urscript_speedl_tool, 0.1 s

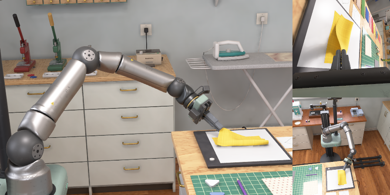R 251 596 1490, 66 55 -51, 22 -79 -57, 2. Base. Camera 1554, -1 30 95, 100 3 0

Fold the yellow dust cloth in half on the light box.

speedl(in_tool([-0.031, -0.058, -0.010, 0.26, -0.08, -0.54]), a=5)
rq_move(255)
set_base([0.000, 0.000, 0.00])
